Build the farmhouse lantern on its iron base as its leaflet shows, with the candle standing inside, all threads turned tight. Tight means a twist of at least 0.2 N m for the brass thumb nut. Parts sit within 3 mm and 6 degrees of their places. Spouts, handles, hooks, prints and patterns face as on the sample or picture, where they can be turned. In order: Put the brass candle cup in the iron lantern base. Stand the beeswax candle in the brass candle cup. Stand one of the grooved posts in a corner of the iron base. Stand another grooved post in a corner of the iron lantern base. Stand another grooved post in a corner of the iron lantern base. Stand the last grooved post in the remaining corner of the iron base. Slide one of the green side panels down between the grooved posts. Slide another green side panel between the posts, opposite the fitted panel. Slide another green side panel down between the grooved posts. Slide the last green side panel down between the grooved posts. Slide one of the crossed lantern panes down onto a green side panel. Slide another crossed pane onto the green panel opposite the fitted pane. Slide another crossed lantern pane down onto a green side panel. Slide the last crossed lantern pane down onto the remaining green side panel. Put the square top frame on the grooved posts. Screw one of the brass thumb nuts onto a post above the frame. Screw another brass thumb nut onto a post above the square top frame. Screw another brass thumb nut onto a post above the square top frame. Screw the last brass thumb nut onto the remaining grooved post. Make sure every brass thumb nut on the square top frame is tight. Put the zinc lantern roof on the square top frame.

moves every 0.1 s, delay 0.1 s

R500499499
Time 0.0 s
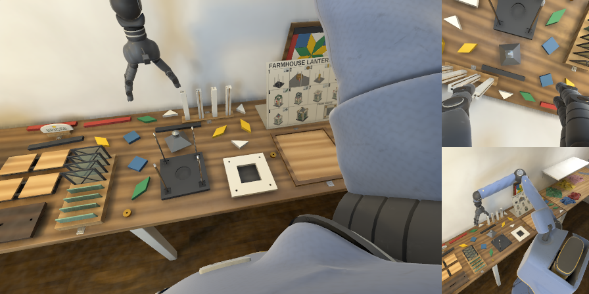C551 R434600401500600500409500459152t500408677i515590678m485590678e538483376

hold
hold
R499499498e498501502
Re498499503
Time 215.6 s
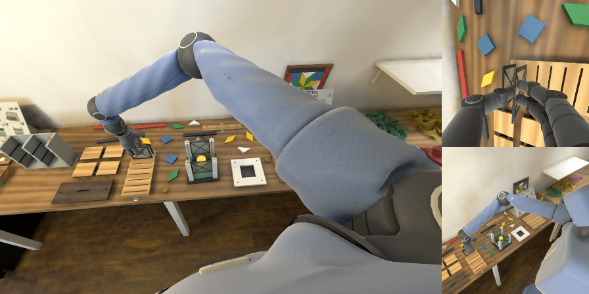C551 R387694404496595530508531405000t500488676i515511678m485511678e485559376

R505445499498514504500t500515493i500485493m500485493
R513442497497517505500
R527446496496520506500e536474515
R540453494495520506500e545476517
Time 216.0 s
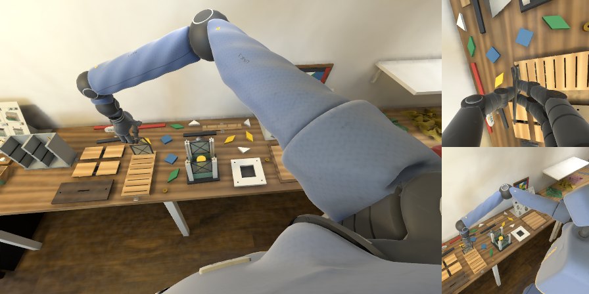C551 R391669404496596527483526405000t500490675i515510678m485511678e494548381

R549461493495519505500e550476516
R553466493495519504500e549470512
R555471492495519504500e554476511
R556474492496519504500e555475508
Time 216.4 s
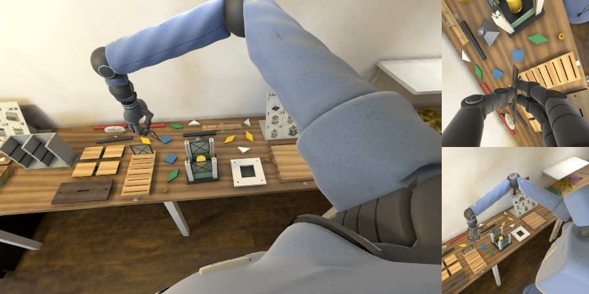C551 R412653401495597523454518413000t500490675i515510678m485511678e515534388

R559480491495519504500e556476505
R561485491495519503500e560486504
R562492491495519503500e562497503
R563497491495519503500
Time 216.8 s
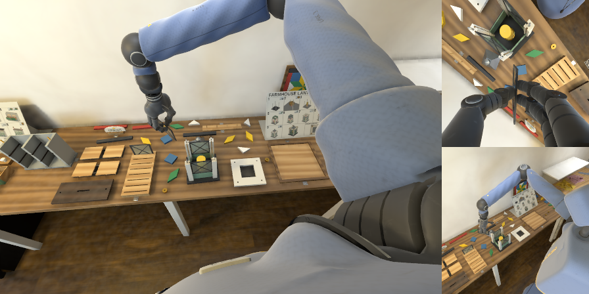C551 R438645399494598519431509428000t500490675i515510678m485511678e541524391

R563499491494519503500
R562500491494518502500
R562500490495518502500e564508492
R561500490495519502500e564506488
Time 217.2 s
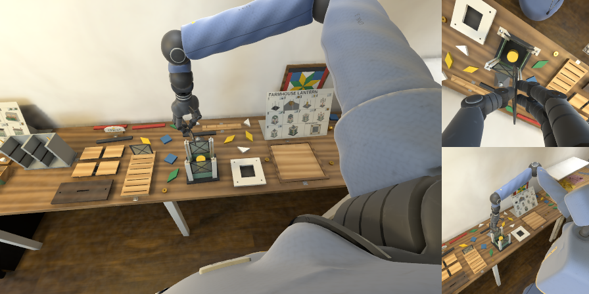C551 R465645395493599513414501450000t500490675i515510678m485511678e570527390

R560500491495518502500e563509485
R558501491496517501500e560511483
R551505492496516501500e554510482
R541510493496513501500
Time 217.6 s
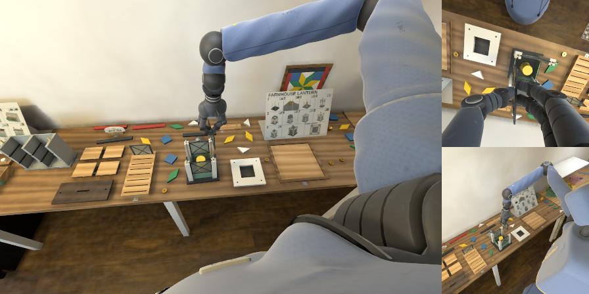C551 R491646392493599509403495475000t500490675i515510678m485511678e597530384

R524514496498507500500
R509517498
R500512499500501499500
Rt500514494m500484492
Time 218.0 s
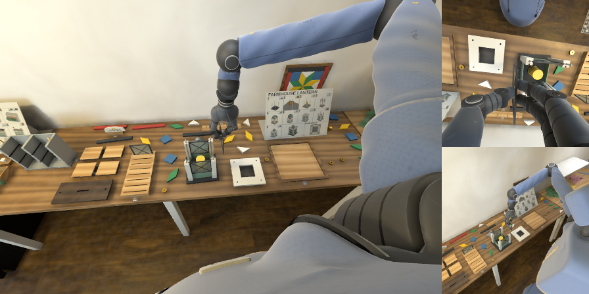C551 R500653391493599507401494484000t500490675i515510678m485511678e608535380

hold
hold
hold
hold
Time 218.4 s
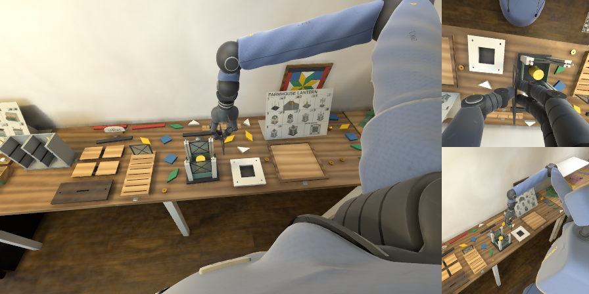C551 R500653391493600507401494485000t500490675i515510678m485510678e608535380

hold
hold
hold
R499498498
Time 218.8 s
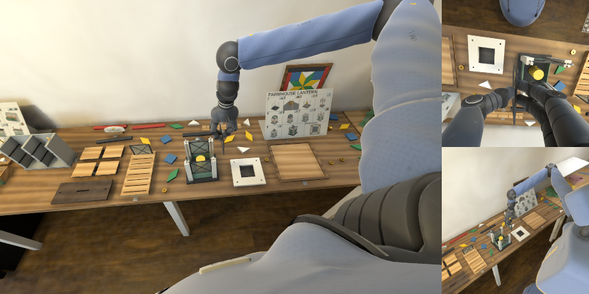C551 R500653391493600507401494485000t500490675i515510678m485510678e608535380

hold
hold
R491499497
R483500496
R478501495499500501500
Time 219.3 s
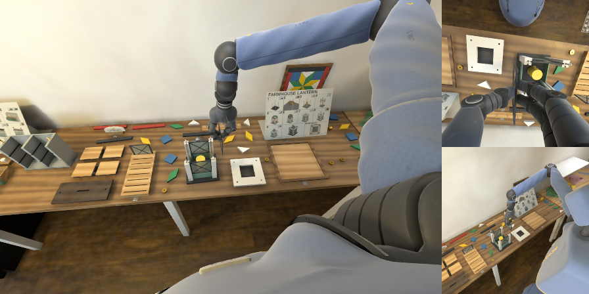C551 R499653391493599507401494485000t500490675i515510678m485510678e607535381

R477501494499501501500e484501507
R481501494e486498506
R485500495e488501505
R492499496
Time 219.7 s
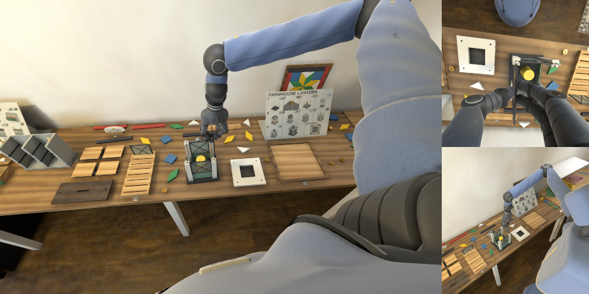C551 R489655389492600506401493486000t500490675i515510678m485510678e598535384

R497498498500500501500
hold
hold
hold
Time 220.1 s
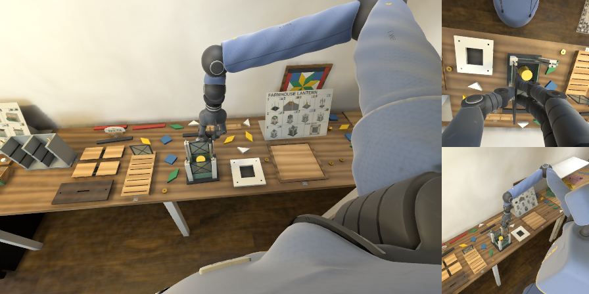C551 R488655389491599506401492486000t500490675i515510678m485510678e597536385

R499499499
R500501499
R500502499
R500503498
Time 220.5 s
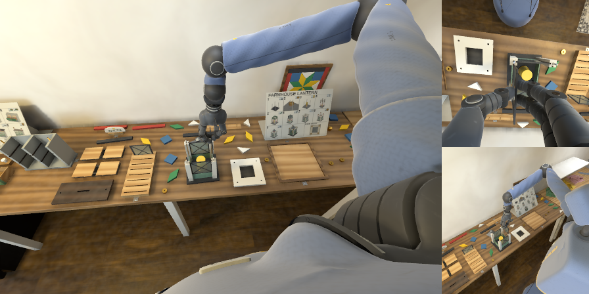C551 R488656389491599506401492486000t500490675i515510678m485510678e597537385

R500503498
R500503497
R499503498499500500500
R499502500498500500500
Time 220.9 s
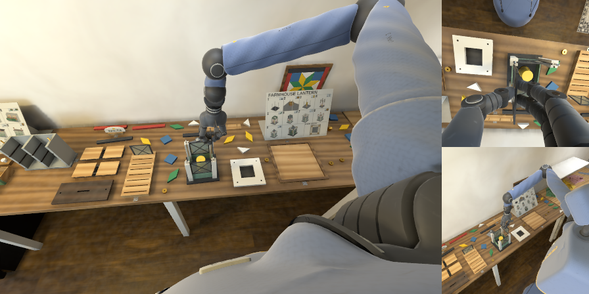C551 R488658389491599506401492486000t500490675i515510678m485510678e597538385

R499502502497500499500t500513495i500484493m500483492
R499503502496500499500
R499503502496500500500
R499503502497500500500
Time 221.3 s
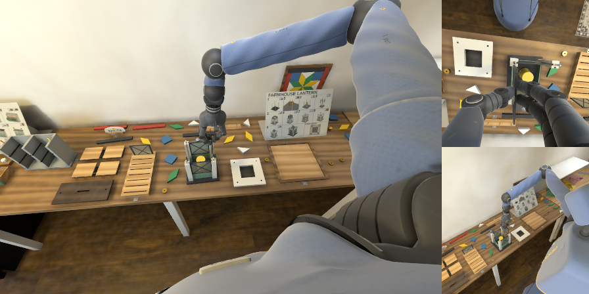C551 R488660390492600501401492486000t500489675i515510678m485510678e596539385

R499502501
hold
hold
hold
hold
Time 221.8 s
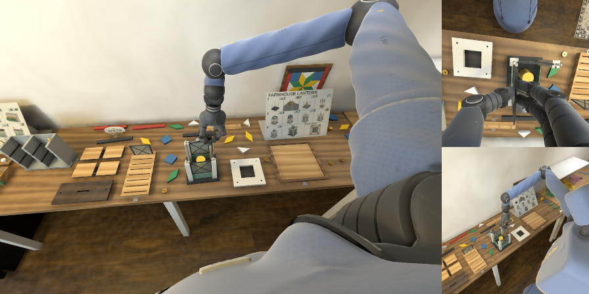C551 R488661390492600498401492486000t500489675i515510678m485510678e596540386

hold
R501498499
hold
hold
hold
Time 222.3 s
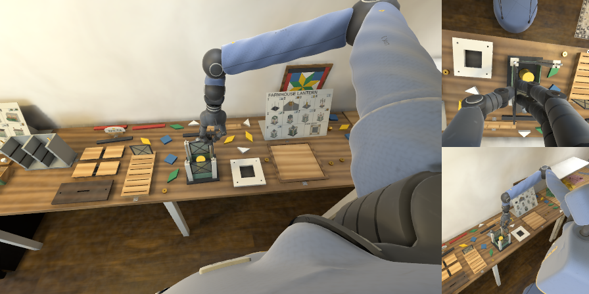C551 R488661391492600498401492486000t500489675i515510678m485510678e596540385

R499510498t500512495i500485492m500485492
R499522498t500510496i500487493m500486493e496512502
R500532498t500508497i500488494m500487494e495517503
R500536499500500500500t500507498i500489495m500488495e495522503
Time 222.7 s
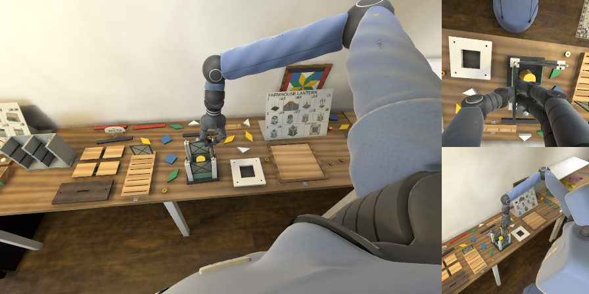C551 R488668391492600498401492486000t500489675i515510678m485510678e595543386

R500536498t500506498m500489495e496522502
R500532498t500506498i500490496
R500520498t500506498m500490495
R500508499
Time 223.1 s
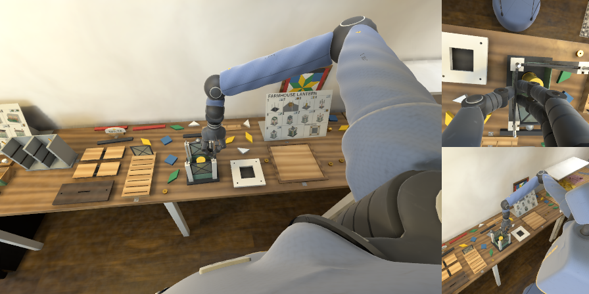C551 R488685390493600498401492486000t500489676i515510678m485510678e592553387

R500504498
Rt500505498i500491495
Ri500491496
Rm500491496
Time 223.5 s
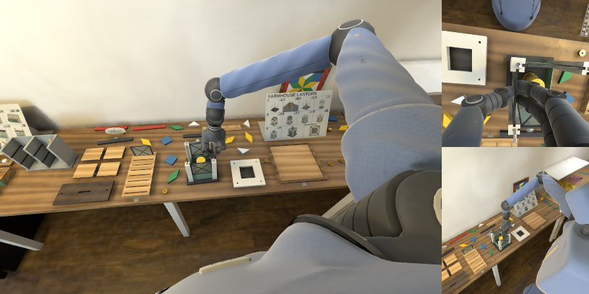C551 R488687390492600498401492486000t500488676i515510678m485510678e592555387

Rt500504499i500494497m500493497
Rt500501500i500498499m500498499
Rt500499500i500501500m500501500
Rt500498500i500502500m500502500
Rt500497500i500503500m500503500
Rt500496500i500504500m500504500
hold
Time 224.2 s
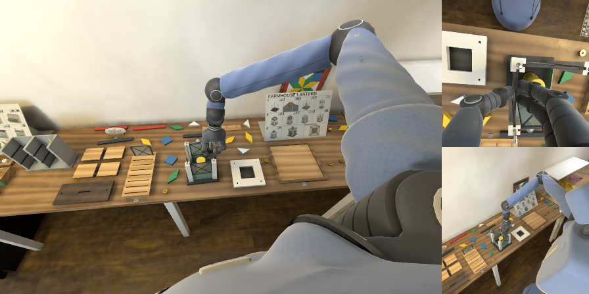C551 R488687390492600498401492486004t500486676i515512678m485513678e592555387

Ri500503500
R499496498t500499500m500502500
R499487499t500499500
R499476499i500501500
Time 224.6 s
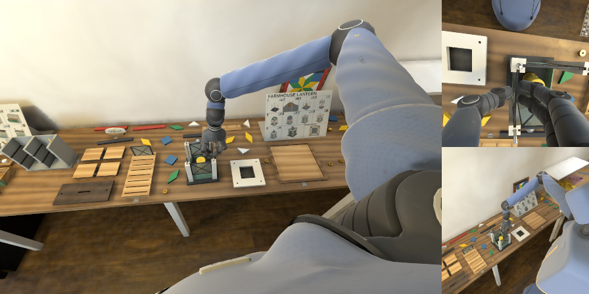C551 R488687390492600498401492486011t500483676i515516678m485516678e592555387

R499462499501498500500
R495454499502494499500
R475465503504486499500e477477506
R454482508505479498500e452483513
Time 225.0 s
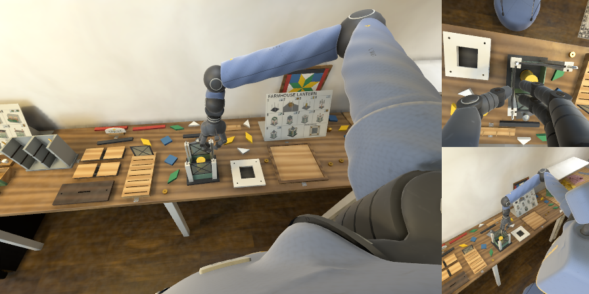C551 R488675390492600499402492484012t500482676i515517678m485517678e594548386

R442493511506477497500e440491514
R440497512507477498500e440494511
R443500510507477498500e442496508
R444497510507478498500e441495505
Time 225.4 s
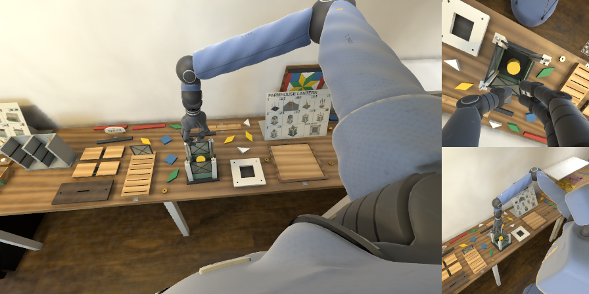C551 R465666395494600506413498451012t500482676i515517678m485517678e570540392

R444499509507478497500e440497503
R443500510507478497500e440498500
R442503510507478497500e439499496
R443508510506478496500e439503493
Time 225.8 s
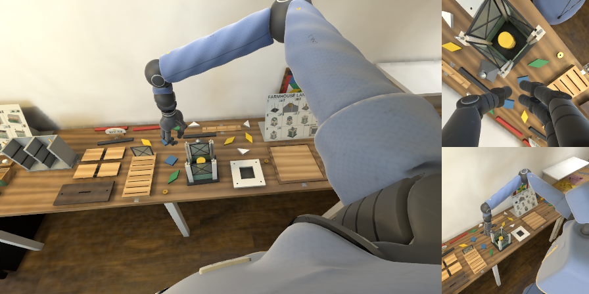C551 R440669400495599513435507424012t500482676i515517678m485517678e543540393

R444510510506478496500e439504491
R445513510507478496500
R447519509507478495500
R448521509507478495500
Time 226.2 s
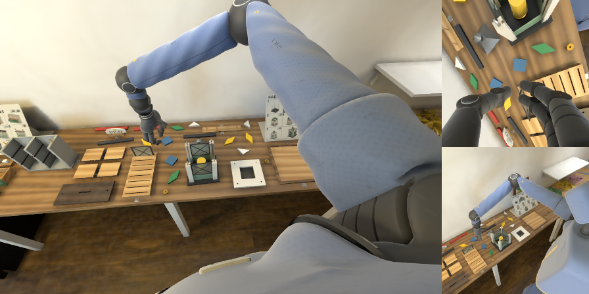C551 R416674405497598520464518408012t500482676i515517678m485517678e516541388

R450522509507479495500
R454522508506481495500e445516477
R461522507505484496500
R470522505504488497500
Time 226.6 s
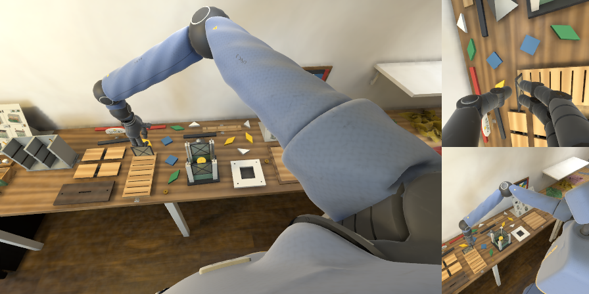C551 R394683410498596527497527404012t500482676i515517678m485517678e490546379

R484521503503493498500e481527489
R495520500e495531496
R501512500e502522501
hold
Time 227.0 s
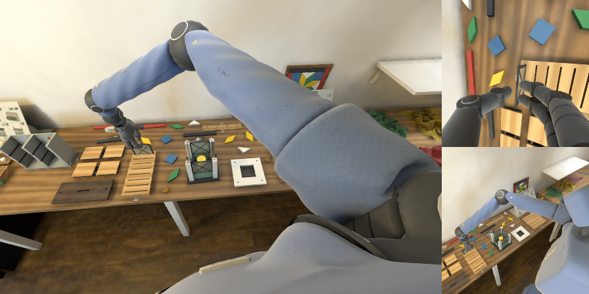C551 R386691412498595530509530405012t500482676i515517678m485517678e482554375

hold
hold
R500500498
hold
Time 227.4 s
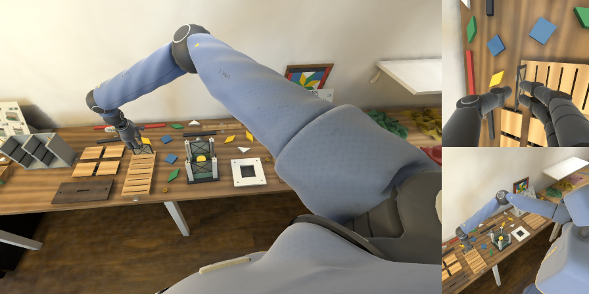C551 R386690412498595530509530405012t500482676i515517678m485517678e482554375

hold
hold
hold
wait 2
R500508501
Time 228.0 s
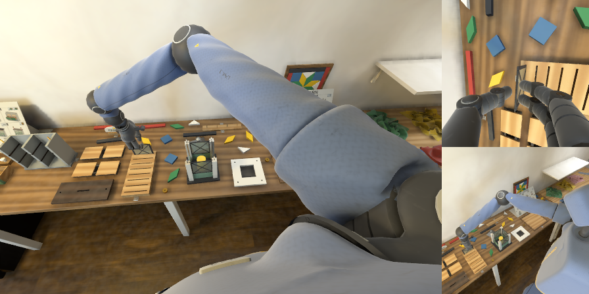C551 R386691412498595530509530405012t500482676i515517678m485517678e482554375

R500516503501500501500
R500519502
R500515500
R499508499
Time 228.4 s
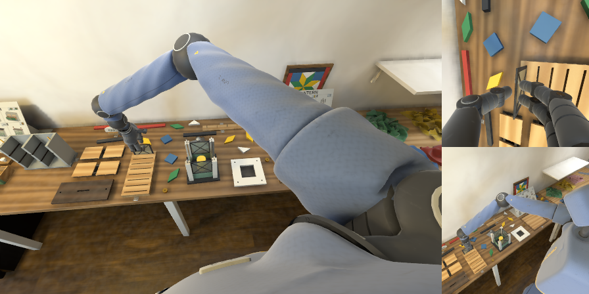C551 R386698413497595531509531405012t500482676i515517678m485517678e481559374

hold
R500499498
hold
hold
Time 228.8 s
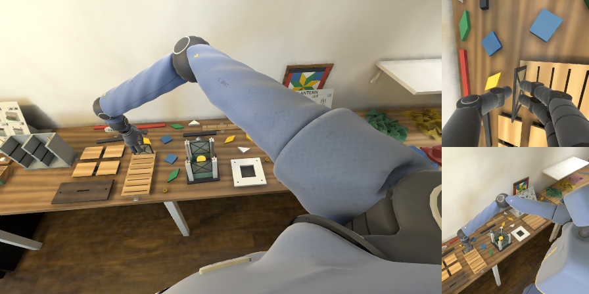C551 R386699413497595531509531405012t500482676i515517678m485517678e481560374

hold
Rt500504500i500495500m500496500
hold
Rt500504500i500495500m500496500
Rt500504500i500495500m500496500
Rt500499500i500499500m500496500
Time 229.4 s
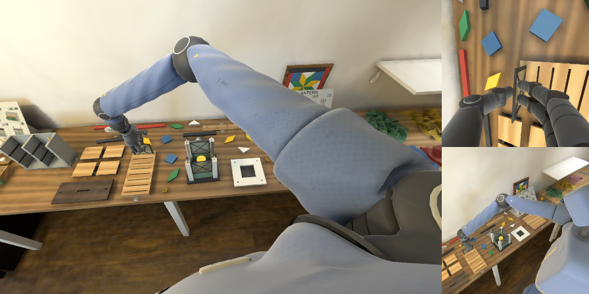C551 R386699413497595531509531405005t500486676i515513678m485513678e481560374

Rt500501500i500499500m500499500
Rt500507497i500494497m500496498
Rt500515494i500488495m500491496
Rt500519491i500484493m500486494
hold
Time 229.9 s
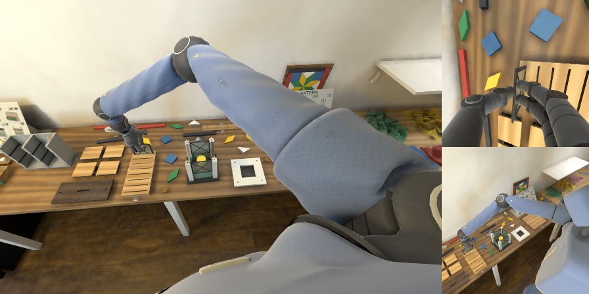C551 R386699413497595531509531405001t500488676i515511678m485512678e481560374

R500492499m500486494
R501482499500501500500
R507472495499506502500
R516466490498512504500
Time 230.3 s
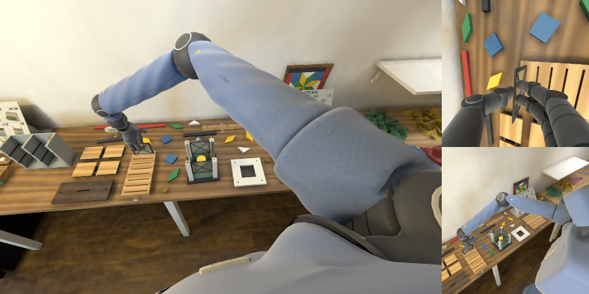C551 R387695413497595530507530405000t500488676i515511678m485511678e482558375

R526462486496519506500e533479517
R533460482495524507500
R536457480494528508500
R537457479493529508500t500514493i500484493m500485493
